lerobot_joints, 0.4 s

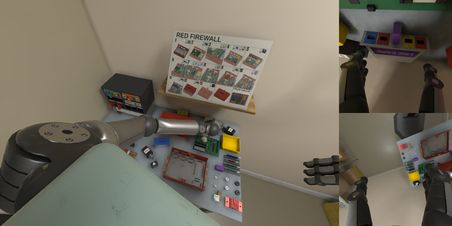R joints 153 53 -126 132 -81 37 70, 384 -273 1329, 0 0 -100, 0 100 0, 126, tips 0 -75 145, 23 74 147, 0 74 147, -23 74 147. L joints 43 16 -73 67 -2 -57 -6, 713 80 920, 70 11 -70, -18 98 -3, 126, tips 0 76 145, 23 -74 147, 0 -74 146, -23 -74 146. Torso joints 931. Base. Camera 119 42 1653, 53 36 -76, 56 -83 0
{"right_j1.pos": 152.6, "right_j2.pos": 53.1, "right_j3.pos": -125.6, "right_j4.pos": 131.6, "right_j5.pos": -81.1, "right_j6.pos": 37.1, "right_j7.pos": 70.0, "right_grip.pos": 100, "right_thumb_x.pos": 0.0, "right_thumb_y.pos": -75.3, "right_thumb_z.pos": 145.1, "right_index_x.pos": 23.0, "right_index_y.pos": 73.6, "right_index_z.pos": 146.7, "right_middle_x.pos": 0.0, "right_middle_y.pos": 73.6, "right_middle_z.pos": 146.7, "right_ring_x.pos": -23.0, "right_ring_y.pos": 73.6, "right_ring_z.pos": 146.7, "left_j1.pos": 43.4, "left_j2.pos": 16.1, "left_j3.pos": -73.3, "left_j4.pos": 67.0, "left_j5.pos": -2.0, "left_j6.pos": -56.9, "left_j7.pos": -6.4, "left_grip.pos": 100, "left_thumb_x.pos": 0.0, "left_thumb_y.pos": 75.6, "left_thumb_z.pos": 145.0, "left_index_x.pos": 23.0, "left_index_y.pos": -74.0, "left_index_z.pos": 146.9, "left_middle_x.pos": 0.0, "left_middle_y.pos": -74.3, "left_middle_z.pos": 146.5, "left_ring_x.pos": -23.0, "left_ring_y.pos": -73.8, "left_ring_z.pos": 146.3, "t1.pos": 930.7, "forward.pos": 0.0, "left.pos": 0.0, "turn_left.pos": 0.0}

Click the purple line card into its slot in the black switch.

{"right_j1.pos": 152.6, "right_j2.pos": 53.1, "right_j3.pos": -125.6, "right_j4.pos": 131.6, "right_j5.pos": -81.1, "right_j6.pos": 37.1, "right_j7.pos": 70.0, "right_grip.pos": 100, "right_thumb_x.pos": 0.0, "right_thumb_y.pos": -75.3, "right_thumb_z.pos": 145.1, "right_index_x.pos": 23.0, "right_index_y.pos": 73.6, "right_index_z.pos": 146.8, "right_middle_x.pos": 0.0, "right_middle_y.pos": 73.6, "right_middle_z.pos": 146.8, "right_ring_x.pos": -23.0, "right_ring_y.pos": 73.6, "right_ring_z.pos": 146.8, "left_j1.pos": 43.3, "left_j2.pos": 16.3, "left_j3.pos": -72.7, "left_j4.pos": 67.1, "left_j5.pos": -2.5, "left_j6.pos": -56.8, "left_j7.pos": -6.3, "left_grip.pos": 100, "left_thumb_x.pos": 0.0, "left_thumb_y.pos": 75.3, "left_thumb_z.pos": 145.0, "left_index_x.pos": 23.0, "left_index_y.pos": -73.2, "left_index_z.pos": 146.9, "left_middle_x.pos": 0.0, "left_middle_y.pos": -73.4, "left_middle_z.pos": 146.5, "left_ring_x.pos": -23.0, "left_ring_y.pos": -73.7, "left_ring_z.pos": 146.3, "t1.pos": 930.7, "forward.pos": 0.1, "left.pos": 0.1, "turn_left.pos": 0.0}
